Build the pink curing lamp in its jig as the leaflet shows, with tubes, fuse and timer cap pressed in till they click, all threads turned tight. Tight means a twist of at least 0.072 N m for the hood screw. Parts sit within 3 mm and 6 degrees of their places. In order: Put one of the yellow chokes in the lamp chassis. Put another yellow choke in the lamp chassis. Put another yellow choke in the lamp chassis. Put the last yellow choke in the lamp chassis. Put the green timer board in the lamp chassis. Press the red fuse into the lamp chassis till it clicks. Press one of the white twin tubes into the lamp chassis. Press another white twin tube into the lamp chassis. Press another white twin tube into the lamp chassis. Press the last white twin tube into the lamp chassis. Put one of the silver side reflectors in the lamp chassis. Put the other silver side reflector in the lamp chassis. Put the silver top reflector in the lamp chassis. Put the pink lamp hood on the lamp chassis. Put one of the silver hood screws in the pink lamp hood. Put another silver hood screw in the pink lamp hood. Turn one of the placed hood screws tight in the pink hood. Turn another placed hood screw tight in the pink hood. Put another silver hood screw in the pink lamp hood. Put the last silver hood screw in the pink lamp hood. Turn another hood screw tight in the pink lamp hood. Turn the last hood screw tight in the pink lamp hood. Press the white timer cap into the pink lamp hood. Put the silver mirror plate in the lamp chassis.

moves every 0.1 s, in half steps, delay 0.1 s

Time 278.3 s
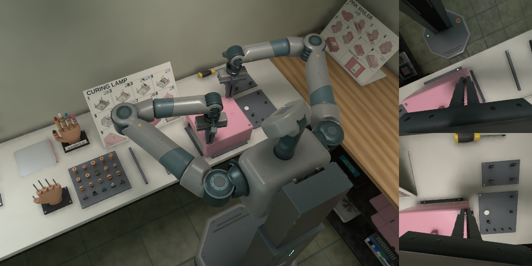C555 R552836543500600501600500497008e636761552 L527836475500600499400500508007e445770454

R503496494499634499500 L504498498501634499500
R503496494497636500500 L504498498501634499500e500514500
R501496496499628501500 L504498498501628499500
R501496496500590500500 L504498498501592499500
R501498496500548500510 L504500498501548499510
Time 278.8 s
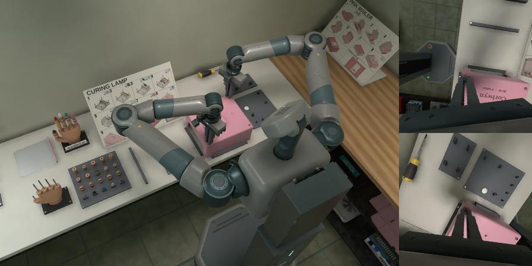C555 R552836543500600500561500421008e636759551 L527836475500600499443500582007e446773454

R501498496499516499507e494494500 L501500499501514499508
hold
L500498497500500500500
R500498497500492500500 L501500499500492500500
R500498497500454500500 L501498499500456500500
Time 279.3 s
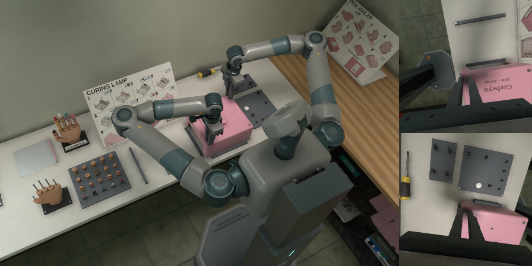C555 R552836542500600500550500414015e636758551 L527836475500600500454500589015e445774454

R501498499501410501500 L501498499500412500500
R501498499500378500500 L501498499500380500500e500490497
R501498499500368500500 L501498499499368501500
R500498497500366500500 L501498499499364501500e497484497
R501498499500364500500 L500498497500364500500
